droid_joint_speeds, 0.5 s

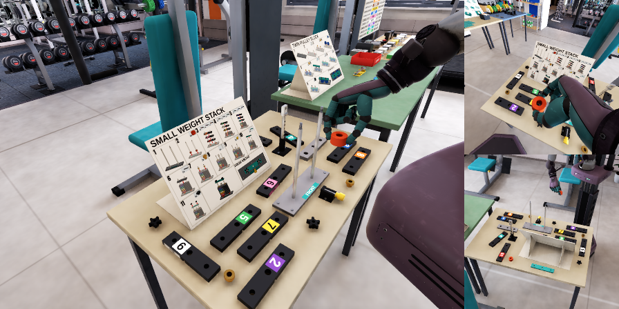R joints 83 61 60 123 -12 27 -47, 377 -26 336, -25 41 -88, 86 50 -1, 16, tips 16 25 124, 16 68 125, 6 45 63, -10 43 56, -22 42 51. Torso joints 906. Base. Camera 2 380 640, 77 -31 -56, -40 -91 -5

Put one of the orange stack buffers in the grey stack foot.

[0.00, 0.00, 0.00, 0.00, 0.00, 0.00, 0.00, 0.99, 0.000, 0.000, 0.000, 0.000, 0.000, 0.000, 0.000, 0.000, 0.000, 0.000, 0.000, 0.000, 0.000, 0.000, 0.000, 0.000, 0.217, -0.221, 0.289]
